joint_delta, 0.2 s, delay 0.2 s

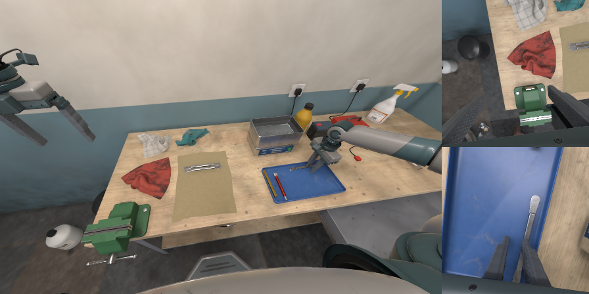R joints 60 75 -82 99 79 -71 -69, 496 -540 930, 0 0 -100, 100 8 0, 25. L joints 121 66 -106 110 -74 97 -137, 513 413 1261, 0 0 -100, 0 -100 0, 128. Torso joints 857. Base. Head -8 48. Camera 132 -12 1580, 66 -9 -75, -14 -99 0

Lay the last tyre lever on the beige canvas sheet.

R505485505479503493492500 L500500500501500500500500 B500500500
